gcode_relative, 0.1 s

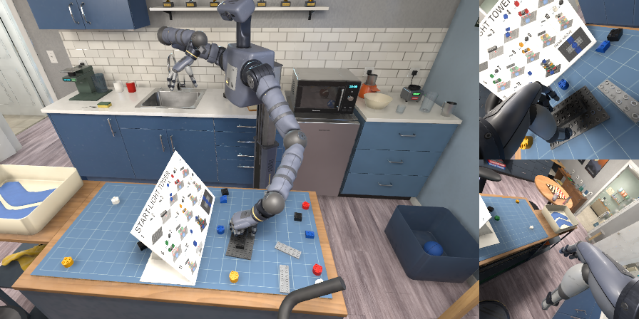R 373 11 447, 0 0 -100, 100 0 0, 96, tips 15 -12 123, 21 106 124, 4 106 125, -13 107 122, -28 104 102. L 348 631 61, 0 -1 -100, -80 60 -1, 42, tips 15 -8 124, 15 -86 125, 6 -44 74, -10 -41 65, -22 -39 59. Base. Camera 600 1169 819, -33 -75 -57, -91 41 -1

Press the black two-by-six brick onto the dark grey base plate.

T2 G91 G1 X-12.0 Y-0.2 Z-0.8 A0.6 B0.2 C0.0 S42.5
